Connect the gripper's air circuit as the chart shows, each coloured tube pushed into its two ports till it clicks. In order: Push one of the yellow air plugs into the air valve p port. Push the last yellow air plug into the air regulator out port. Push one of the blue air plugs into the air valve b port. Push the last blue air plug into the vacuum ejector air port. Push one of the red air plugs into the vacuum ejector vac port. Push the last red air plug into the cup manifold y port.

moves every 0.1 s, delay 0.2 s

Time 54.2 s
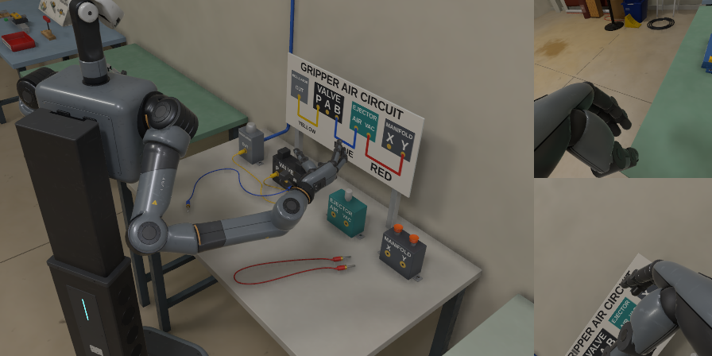C536 R539703566493484598599489506087t517495624i528597625m506599625r487540567e433718495 L356756706514591539599487495026t517474623i525432625m506431624r487460567e326743618

R487522545494489509500t500510500i499489500m500488500
R486524549493488510500t500509500i499489500m500488500
R485525551492488510500t500511500i499489500m500488500
R485525551492488510500t500510500i499489500m500488500
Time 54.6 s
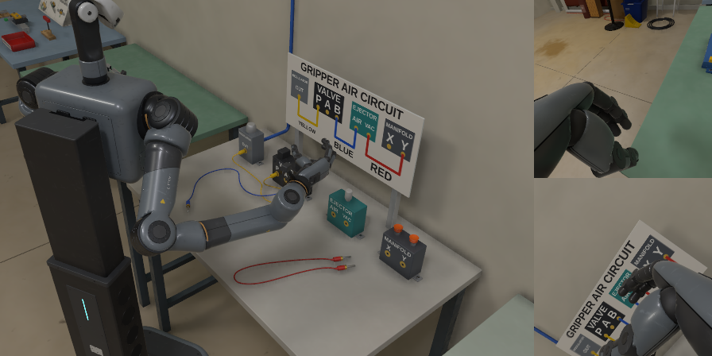C536 R533711583480490598598501520063t517506624i527585625m506585625r487540567e440714491 L356756706514591539599487495026t517474623i525432625m506431624r487460567e326743618

R485524549492488509500t500509500i499488500m500488500e545485494
R486523547493489509500t500509500i499494500m500495500e551480497
R488520540494491508500t500510500i499494500m500495500e546483501
R492514528495493505500t500501499i500497499m500497499
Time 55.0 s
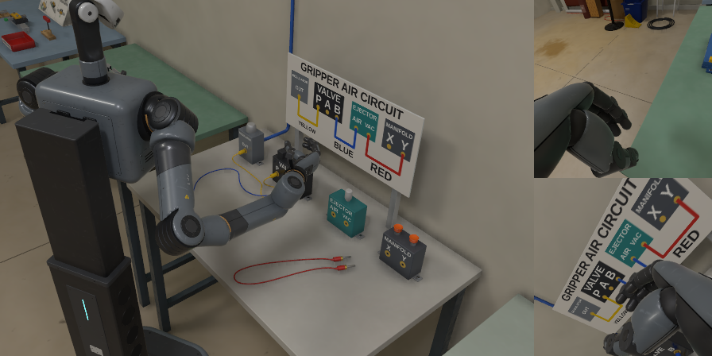C536 R526723607463496593591519537036t517519624i526571625m506572625r487540567e459709489 L356756706514591539599487495026t517474623i525432625m506431624r487460567e326743618

R496508515497496503500t501511497i499491498m500491498r500500498 L501500500
R498503505498499501500t500503500i500499500m500498500r500500499
Rt500508499i500497500m500498500r500500499
Rt499498501i500503501m500503501r500500501
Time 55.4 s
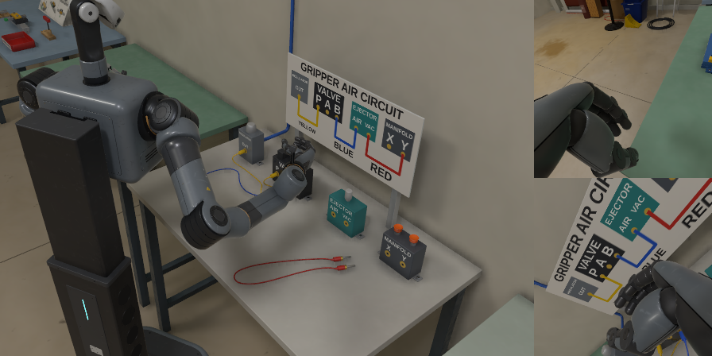C536 R524727613458498591588524541022t518527623i525565624m506565624r487540566e468706491 L357756706514591539599487495026t517474623i525432625m506431624r487460567e326743618

R500499500t499498501 L499500500
hold
Rt500499500
R500500501
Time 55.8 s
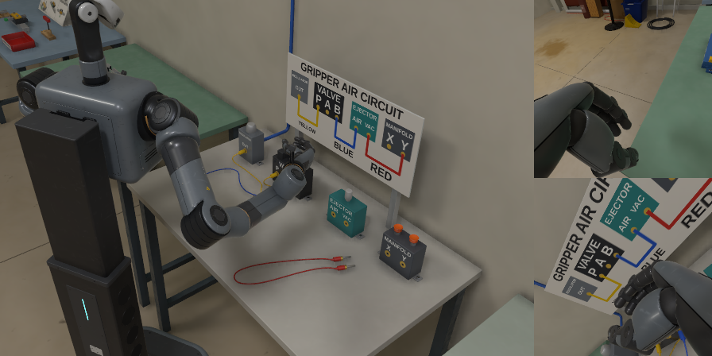C536 R524726613458498591588524541026t517525624i525567625m506568624r487540567e468706491 L356756706514591539599487495026t517474623i525432625m506431624r487460567e326743618

hold
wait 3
R500500502
R500501504500500498500e503501502
R500503507500500497500e505503504
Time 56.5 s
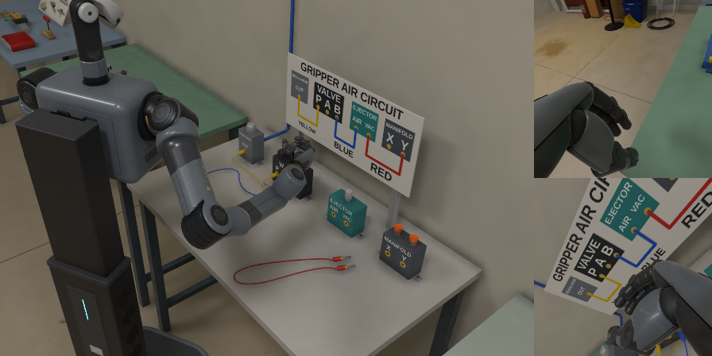C536 R524726613458498591588524541026t517525623i525568625m506568624r487540567e469706491 L356756706514591539599487495026t517474623i525432625m506431624r487460567e326743618

R499505511500500496500e505506506
R498507515500500495500e506509508
R497508518500500494500e507511510
R496510521499500493500e509511511
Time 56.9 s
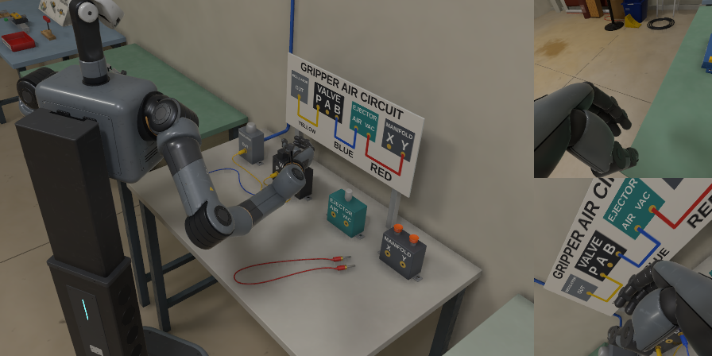C536 R524728618458501591589519541026t517525623i525568625m506568624r487540567e471709493 L356756706514591539599487495026t517474623i525432625m506431624r487460567e326743618

R494511525498499491500e510513514
R491513528497499490500e511514516
R488516531496498489500e512514518
R484518534495496489500e514514520
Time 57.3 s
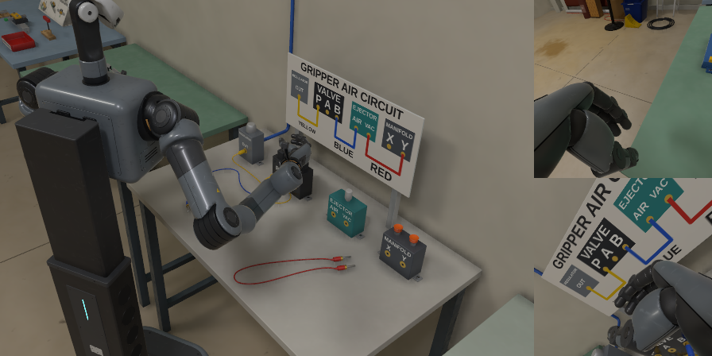C536 R521734628457508590590508542026t517525623i525568625m506568624r487540567e475715499 L356756706514591539599487495026t517474623i525432625m506431624r487460567e326743618

R480519536493494488500e515513522
R476521537492493486500e515513524
R471522538492491484500e515512526
R464523538491488483500e516511528
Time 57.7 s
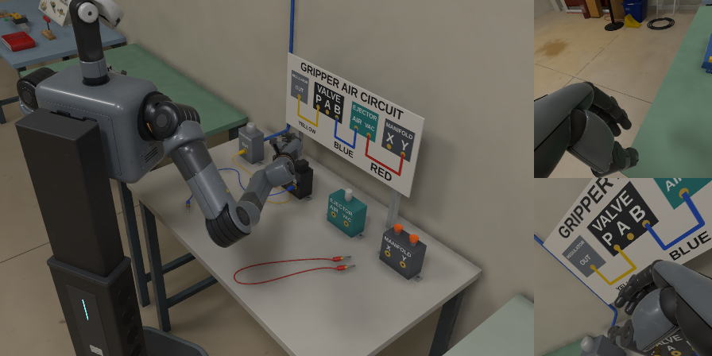C536 R513743644453525585587496549026t517525623i525568625m506568624r487540567e482721509 L356756706514591539599487495026t517474623i525432625m506431624r487460567e326743618

R459524536490485482500e517509530
R454524533490481481500e518507531
R450524530490478479500e518505533
R447523525491476478500e517503534
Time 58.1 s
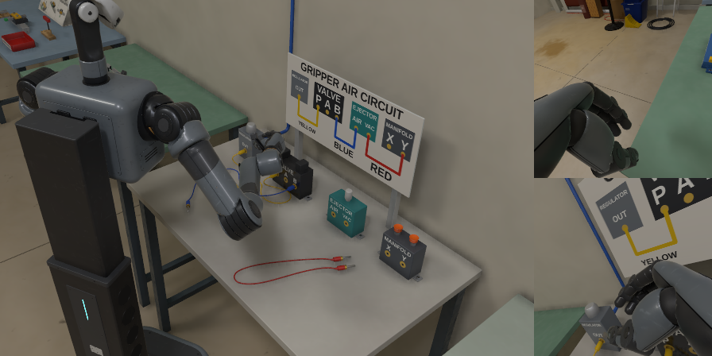C536 R495754659445549568571484569026t517525623i525568625m506568624r487540567e489725522 L356756706514591539599487495026t517474623i525432625m506431624r487460567e326743618

R446522519492473477500e517500534
R446522512494470477500e517498535
R447521506495468477500e516496535
R450520500497467477500e515494534
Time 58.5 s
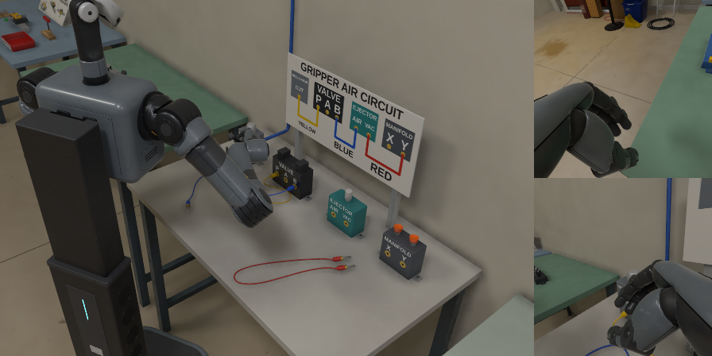C536 R471765667444574538531476592026t517525623i525568625m506568624r487540567e496726537 L356756706514591539599487495026t517474623i525432625m506431624r487460567e326743618

R454518494499465477500e514492534
R458517489500463479500e514490533
R464515485501463481500e512488532
R470514482502463482500e511487530
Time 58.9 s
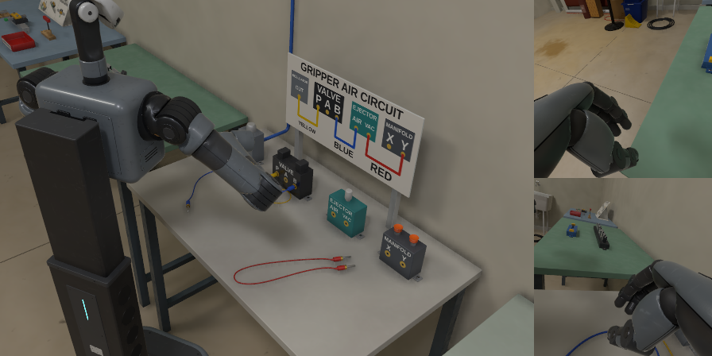C536 R452774664460591510472477593026t517525623i525568625m506568624r487540567e501724552 L356756706514591539599487495026t517474623i525432625m506431624r487460567e326743618

R476512480502463484500
R481510479502464487500
R486508479503466489500e507486525
R490507480503468491500e507486522
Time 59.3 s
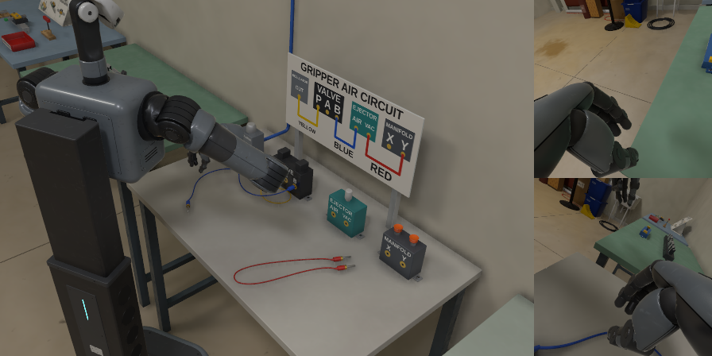C536 R441780656481598497424488564026t517525623i525568625m506568624r487540567e506718564 L356756706514591539599487495026t517474623i525432625m506431624r487460567e326743618

R494506481503470492500e505486521
R497505482502473494500e504487518
R499503484501476496500e503488516
R500502486501479497500e503489514
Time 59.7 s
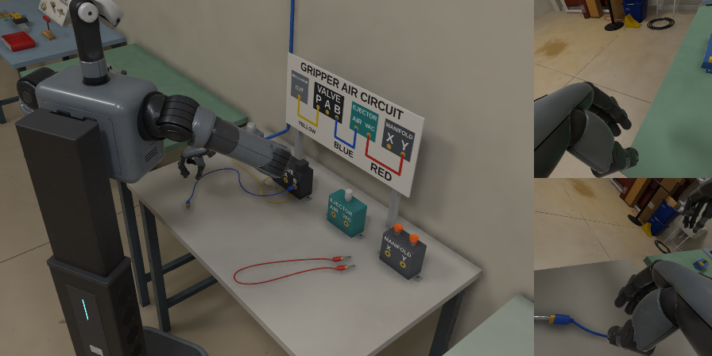C536 R439783647495600496403496523026t517525623i525568625m506568624r487540567e508712572 L356756706514591539599487495026t517474623i525432625m506431624r487460567e326743618

R501501489501482498500e502491511
R501501491501486499500e502492509
R501501493500489499500e501494507
R501500495500492499500e501496505
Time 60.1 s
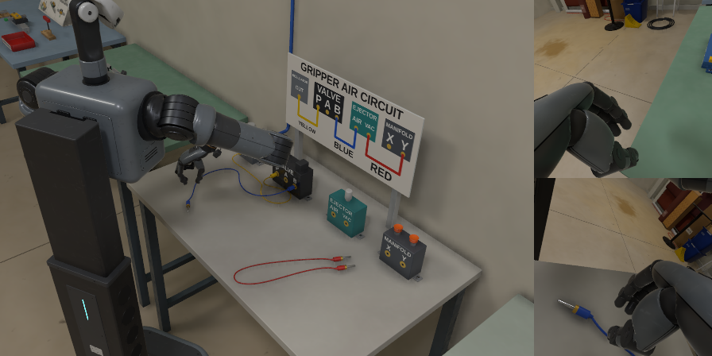C536 R439784642499600497400499496026t517525623i525568625m506568624r487540567e509708577 L356756706514591539599487495026t517474623i525432625m506431624r487460567e326743618

R501499497
R500500499500499500500
R500500500
hold
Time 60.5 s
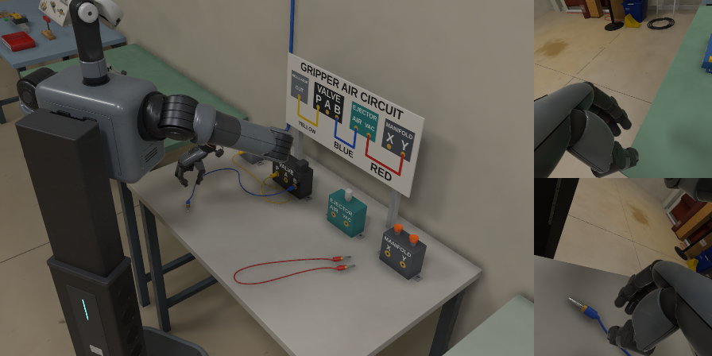C536 R439784641500600497401500488026t517525623i525568625m506568624r487540567e509707579 L356756706514591539599487495026t517474623i525432625m506431624r487460567e326743618

hold
R497506497
R495514493
R492523489
R490529488
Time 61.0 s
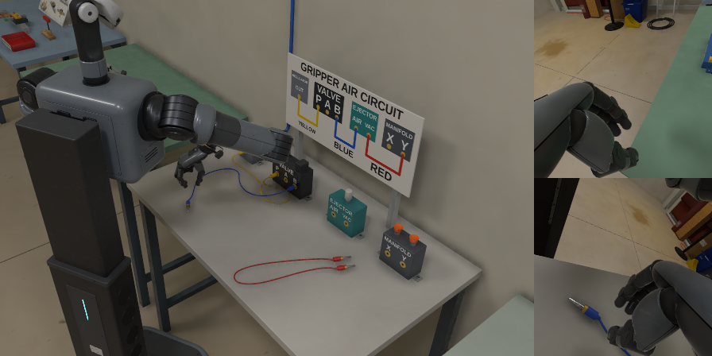C536 R438787639500600497401500488026t517525623i525568625m506568624r487540567e509709578 L356756706514591539599487495026t517474623i525432625m506431624r487460567e326743618

R492529490
R495525493
R498517497
R499510499
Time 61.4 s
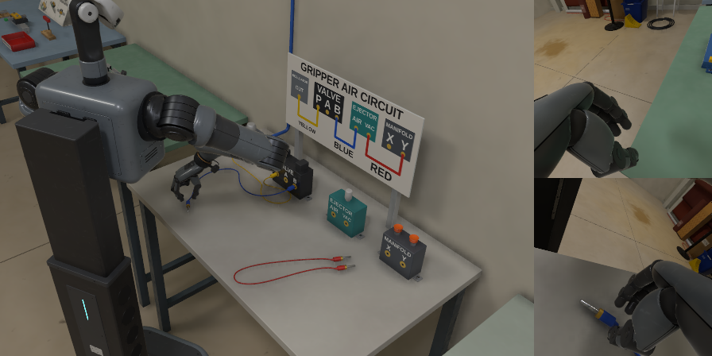C536 R435798635500600497401500488026t517525623i525568625m506568624r487540567e505714577 L356756706514591539599487495026t517474623i525432625m506431624r487460567e326743618

R500504500
Rt500503500i500497500m500497500
Rt500505500i499495500m500495500
Ri499494500
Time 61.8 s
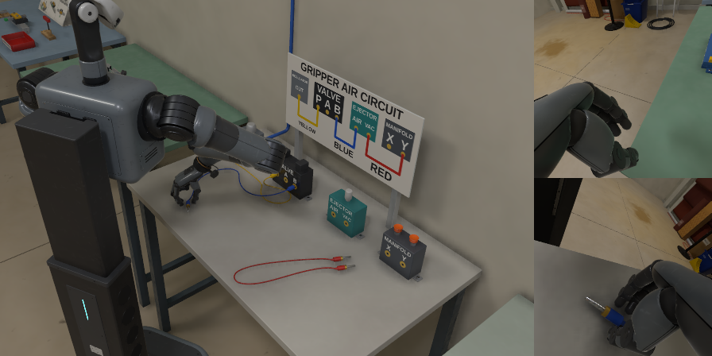C536 R435800635501600497401500488026t517525623i525567625m506568624r487540567e505715577 L356756706514591539599487495026t517474623i525432625m506431624r487460567e326743618

Rt500505500i499494500m500495500 L500500500
Rt500505500i499494500m500495500
Rt500506500i499494500m500495500
Rt500507500i499494500m500495500
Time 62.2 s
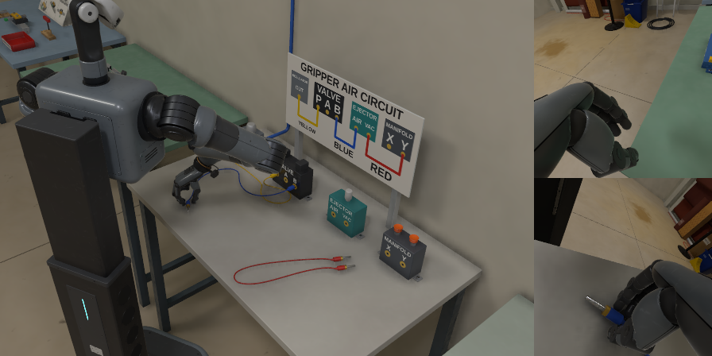C536 R435800635501600497401501488017t517527624i525560625m506561625r487540567e505715577 L356756706514591539599487495026t517474623i525432625m506431624r487460567e326743618

R499503500t500508499i499494499m500495500
Rt500504499i500498499m500495500
Rm500495500
Rt501512497i500494498m500498498r500500499
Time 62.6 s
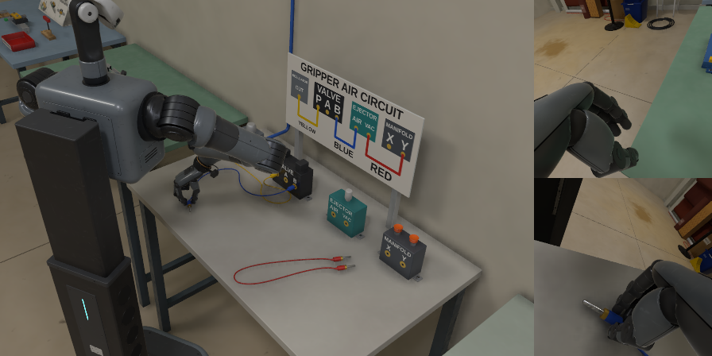C536 R435800635501600497401501488011t517528625i524555625m506555625r487540567e505715577 L356756706514591539599487495026t517474623i525432625m506431624r487460567e326743618

Rt501519495i499491497m500497497r500500497
Rt502525493i499488496m500495496
Rt502523493r500500497
Rr500500497
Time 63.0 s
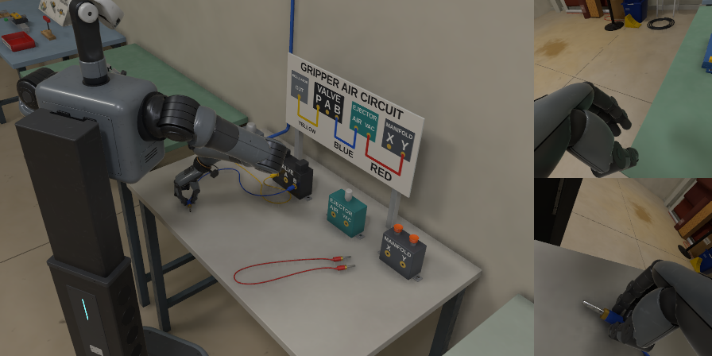C536 R435800635501600497401501488008t516530624i524555625m506553623r487540564e505715577 L356756706514591539599487495026t517474623i525432625m506431624r487460567e326743618

Rt503522493m500494497r500500497
Rr500500497
R499502500
R499498499r500501497
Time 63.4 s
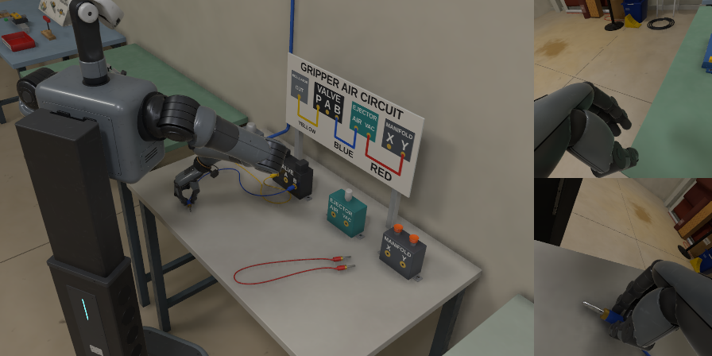C536 R435800635501600497401501488007t516531624i524555625m506553623r487540560e505715577 L356756706514591539599487495026t517474623i525432625m506431624r487460567e326743618

R500492499500502501500
R506481497502507500500
R512474494504514500500i499487495r500501499
R518475489506521500500 L501499499
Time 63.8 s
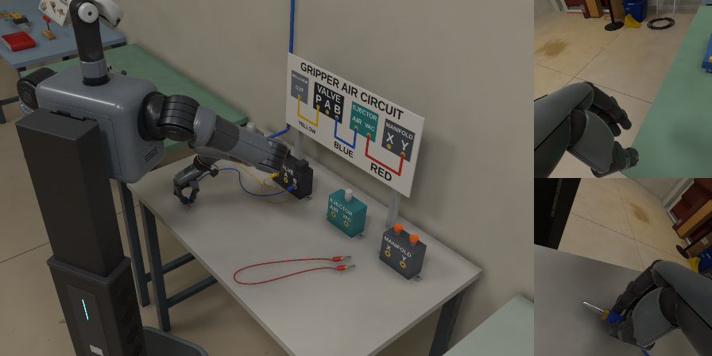C536 R436796635501600498400501493007t516531624i524556625m506553624r487541558e507713574 L356756706514591539599487495026t517474623i525432625m506431624r487460567e326743618

R522479487508527500500
R524484486508530500500
R524488486508531500500
R524490487508531501500
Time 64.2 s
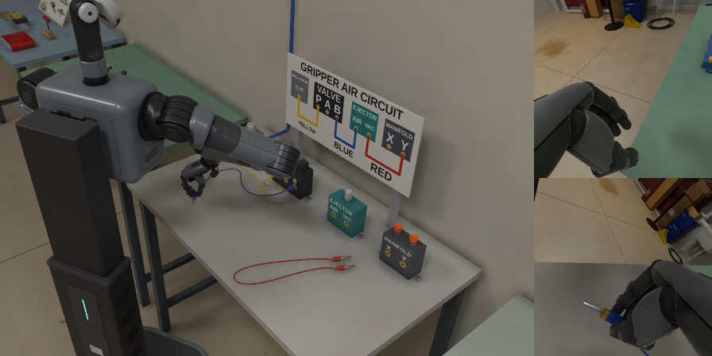C536 R447787629503600509407500536007t516531624i524556625m506553624r487542557e514705554 L357756706514591539599487495026t517474623i525432625m506431624r487460567e326743618

R524492487507531501500
R524494487506531502500
R525495487506531502500
R526495487506531502500
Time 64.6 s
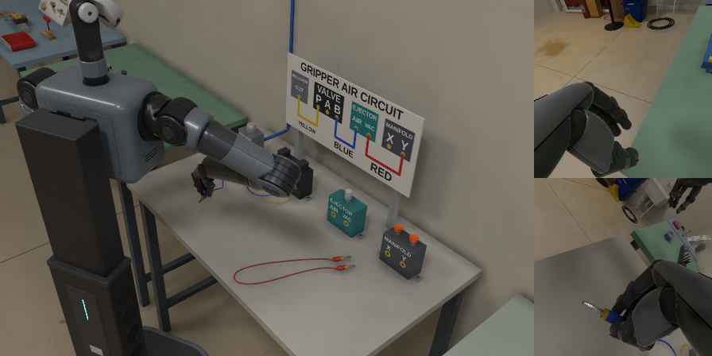C536 R455784625507599516428494569007t516531624i524556625m506553624r487542557e509704529 L356756706514591539599487495026t517474623i525432625m506431624r487460567e326743618

R527496487505532502500
R528497487504533502500
R528498487503533502500
R528499487502532503500
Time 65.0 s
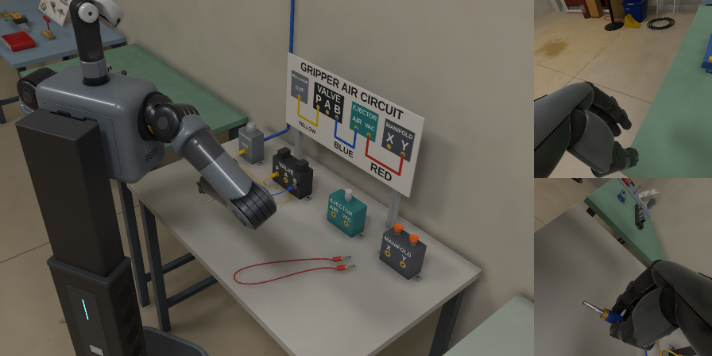C536 R466781619510598519467485593007t516531624i524556625m506553624r487542557e489710505 L356756706514591539599487495026t517474623i525432625m506431624r487460567e326743618

R529499487502532504500
R529499487501532505500
R529499487501532505500
R529500488501532506500
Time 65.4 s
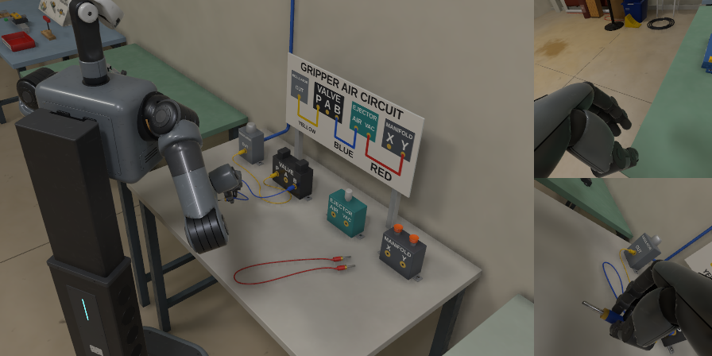C536 R478780613512598517514482597007t516531624i524556625m506553624r487542557e462718496 L356756706514591539599487495026t517474623i525432625m506431624r487460567e326743618

R528501487500532507500
R528500487500532508500
R529500487500532508500
R529501488500531509500e480516521
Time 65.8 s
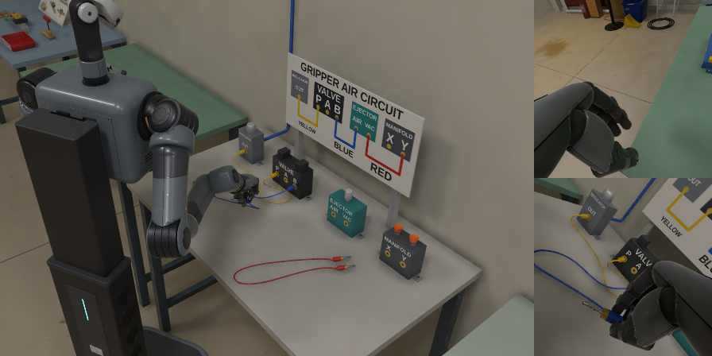C536 R490780608508599513558484580007t516531624i524556625m506553624r487542557e440724499 L356756706514591539599487495026t517474623i525432625m506431624r487460567e326743618

R528502488500531510500e497514517
R528502488499530511500e508513515
R528502488499530511500e515513515
R529502489500530512500e516514517
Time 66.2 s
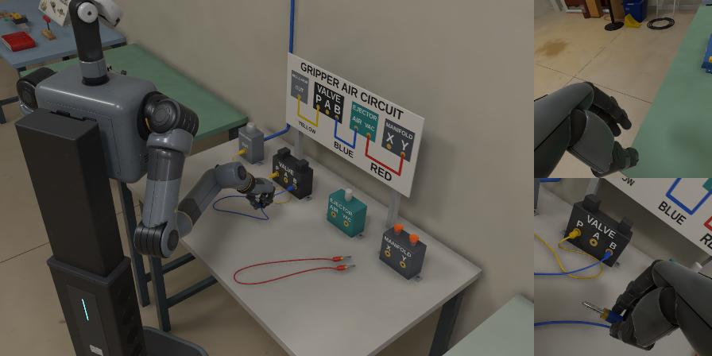C536 R502780603499599512589496546007t516531624i524556625m506553624r487542557e437730507 L356756706514591539599487495026t517474623i525432625m506431624r487460567e326743618

R528502489500530512500e513516522
R528503489499530512500e518515521
R528504489499530512500e519515523
R529504489500529512500e516515527
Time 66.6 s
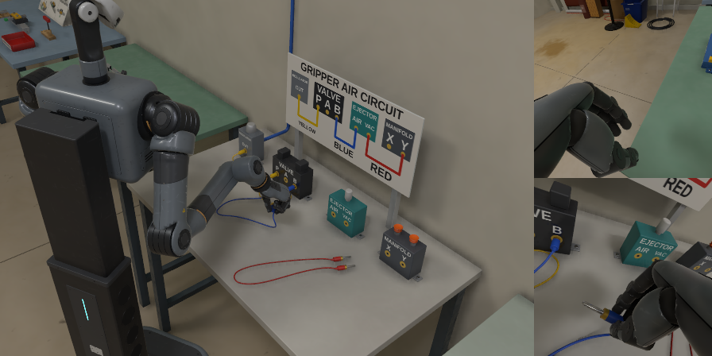C536 R513781598487598515599513502007t516531624i524556625m506553624r487542557e444736515 L356756706514591539599487495026t517474623i525432625m506431624r487460567e326743618

R528505489500529512500e519512526
R528506489499529512500e524509525
R529507490499529512500e523509528
R529510492499528511500
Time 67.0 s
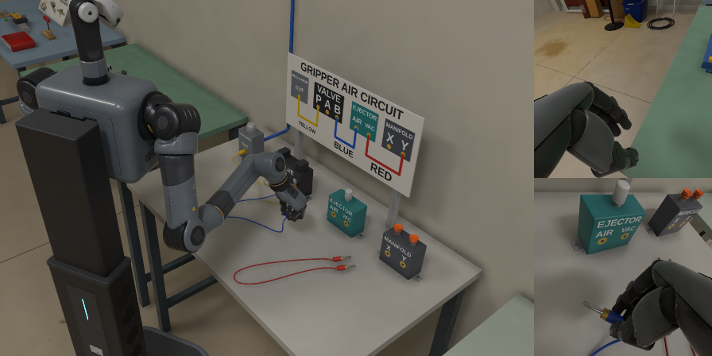C536 R525783593478595524587530460007t516531624i524556625m506553624r487542557e453742526 L356756706514591539599487495026t517474623i525432625m506431624r487460567e326743618

R528512494499526510500
R522512497499519507500
R515510498499512504500
R507505499499506502500
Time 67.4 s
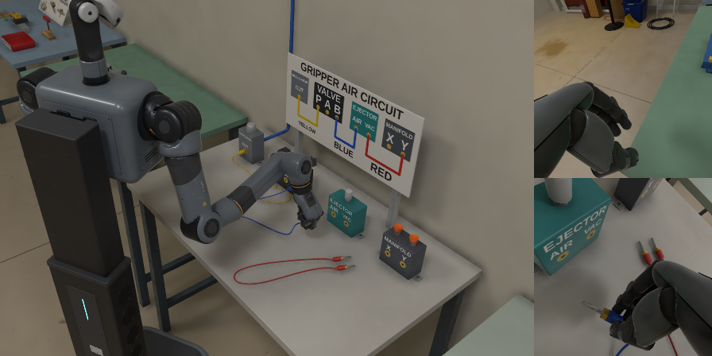C536 R537788591474591532561541432007t516531624i524556625m506553624r487542557e461745539 L357756706514591539599487495026t517474623i525432625m506431624r487460567e326743618

R502501499 L499500499
hold
hold
R504501502500502499500
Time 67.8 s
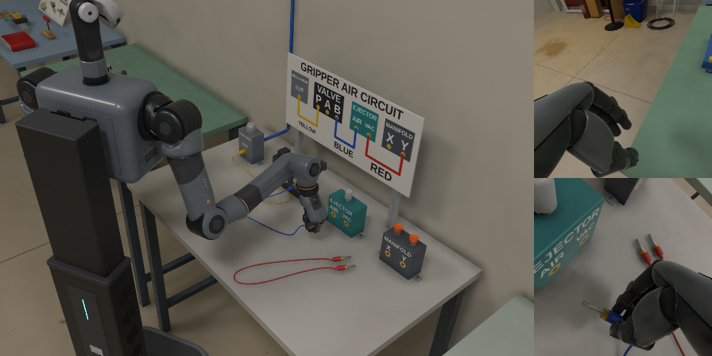C536 R539789590474591533556542429007t516531624i524556625m506553624r487542557e463745541 L356756706514591539599487495026t517474623i525432625m506431624r487460567e326743618

R509502505500504500500
R515504508499506501500
R519505511499507501500
R520504512499507500500
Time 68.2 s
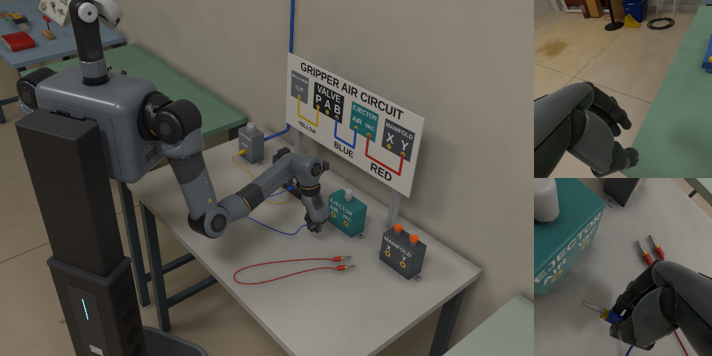C536 R543790593476591534551542425007t516531624i524556625m506553624r487542557e466745544 L356756706514591539599487495026t517474623i525432625m506431624r487460567e326743618

R517503510500505500500
R513501508500503500500
R510500507
R509499508
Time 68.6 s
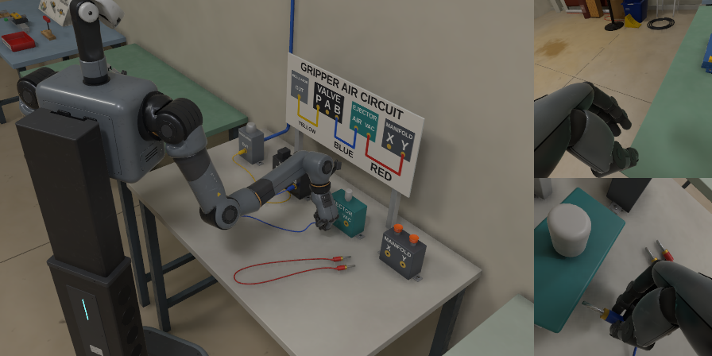C536 R551791597478591535546542421007t516531624i524556625m506553624r487542557e472743551 L356756706514591539599487495026t517474623i525432625m506431624r487460567e326743618

R509500508
R509499507
R509498508
R509499508
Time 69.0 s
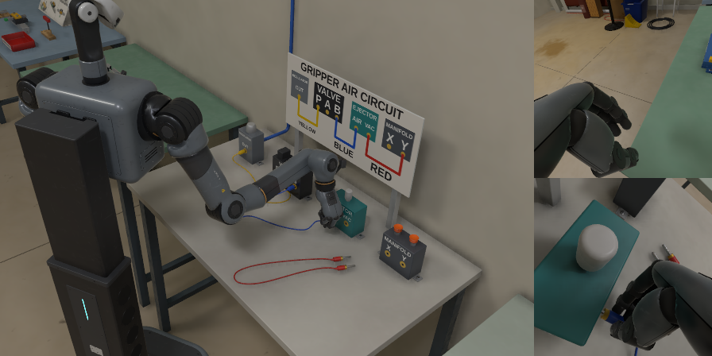C536 R553791599477591535546541421007t515531624i524556626m506554624r487542557e476742554 L356756706514591539599487495026t517474623i525432625m506431624r487460567e326743618

R509499509501500499500
R510499510502500498500
R511500510502500497500
R509500509502500497500
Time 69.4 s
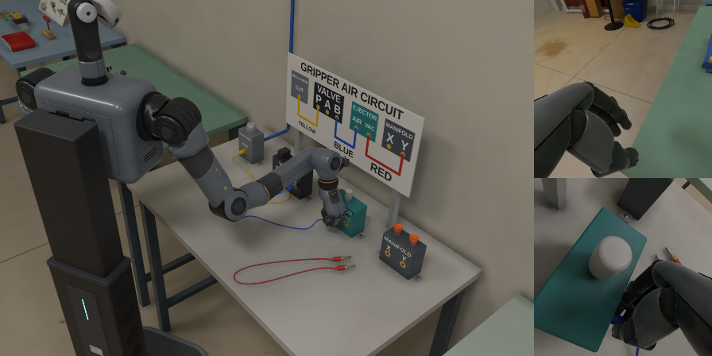C536 R556791602478591535546542421007t513532624i524556626m506554624r487542557e478741556 L356756705514591539599487495026t517474623i525432625m506431624r487460567e326743618

R507500507
L500500501
hold
R506500506
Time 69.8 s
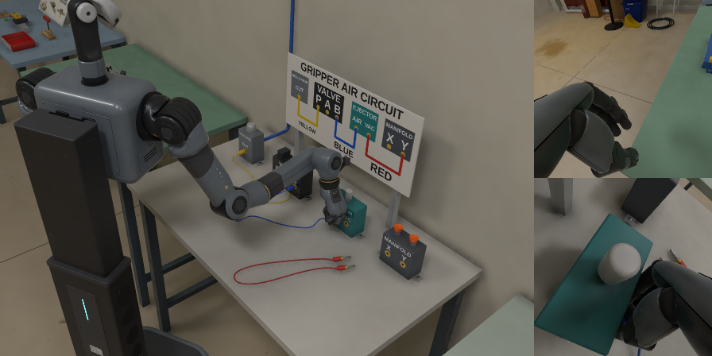C536 R557791602479591536546542422007t513532624i524556626m506554624r487542557e478741557 L356756705514591539599487495026t517474623i525432625m506431624r487460567e326743618

L503501502
Rr500501499
R504500505t505515495i499493497m500498498r500500501
R503500503500500499500t504503498i501507500m500507500r500499505
R502500502t504495500i501511500m500513501r500498509e501499496
R500500500t504493500i501512500m500513501
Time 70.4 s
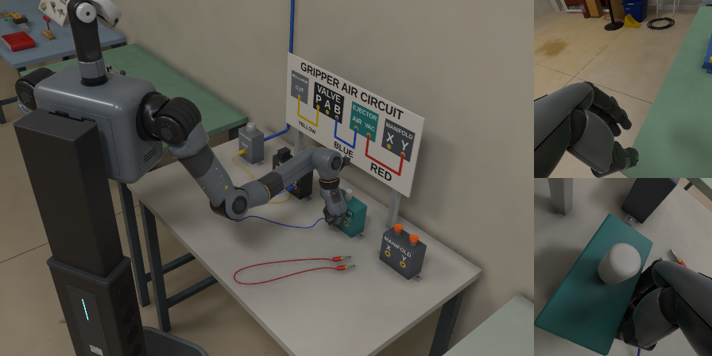C536 R557791602479591536546542422008t513532623i524557626m506555623r487542558e478741557 L356756705514591539599487495026t517474623i525432625m506431624r487460567e326743618

R497499495t502492501i501507499m500510501r500499505 L502500500
R492495491t500497500m500503500
R487486484500501498500
R483480475499502496500 L499500500
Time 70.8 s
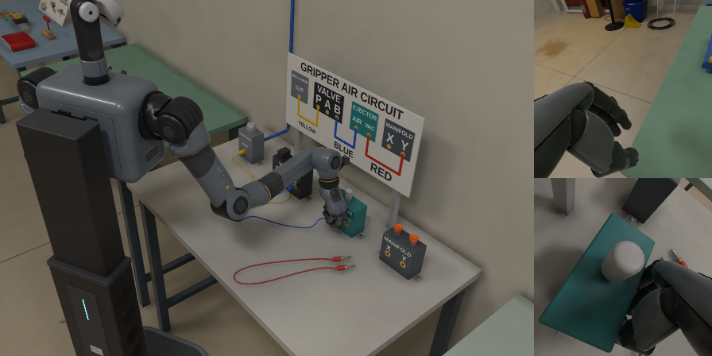C536 R556791602480591536547541422027t517525623i525568625m506569624r487540566e477741554 L357756706514591539599487495026t517474623i525432625m506431624r487460567e326743618

R486479464497505491500m500499500
R493483455493509487500
R501493452489513486500
R507505453485515488500e493499482
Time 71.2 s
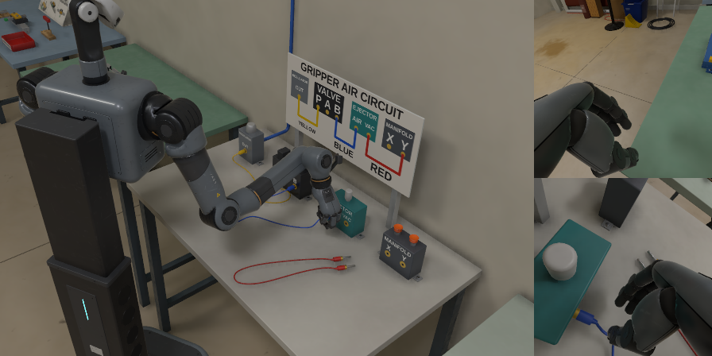C536 R551783589492594533546534418027t517525623i525569624m506569624r487540567e467744543 L356756706514591539599487495026t517474623i525432625m506431624r487460567e326743618

R511517458482516495500e507497493
R512524465482514502500
R509523478487510505500 L500500500
R505518487492506504500
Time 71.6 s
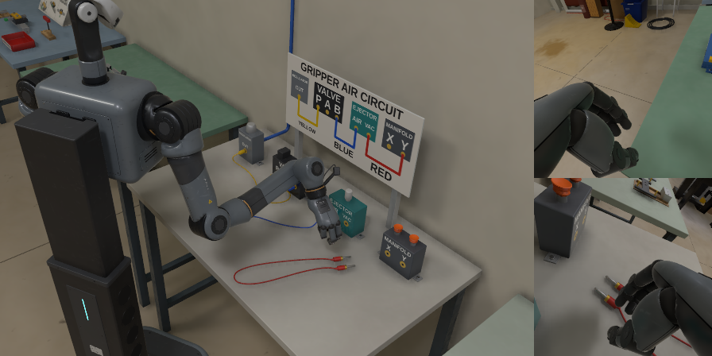C536 R555788567507599508527505404027t517525623i525569624m506568624r487540567e468743540 L356756706514591539599487495026t517474623i525432625m506431624r487460567e326743618

R502508494496503502500
R500502498
hold
hold
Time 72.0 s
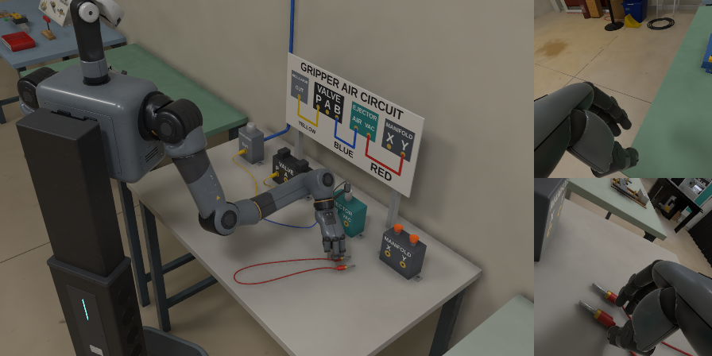C536 R556793563503600500521499402027t517525623i525569624m506568624r487540567e471742542 L356756706514591539599487495026t517474623i525432625m506431624r487460567e326743618

R501505498
R502511496501500500500
R503515496 L500500500
R502517497
